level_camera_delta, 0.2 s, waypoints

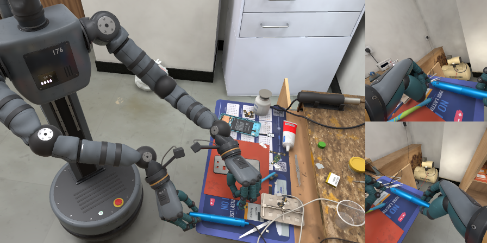R 32 800 383, 64 77 0, 1 0 -100, 17, tips 15 28 124, 24 59 126, 6 61 125, -10 40 66, -21 39 60. L 164 763 396, 7 82 -57, -51 52 69, 0, tips 21 -44 80, 17 -48 124, 7 -44 74, -10 -40 67, -22 -39 60. Camera 820, 0 73 69, 100 0 0

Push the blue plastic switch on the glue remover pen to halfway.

R500500500500500500497t500499500i500497500m500496500l500500500 L506504490500500500500t500499500i500500501m500500500r500500500l500500500
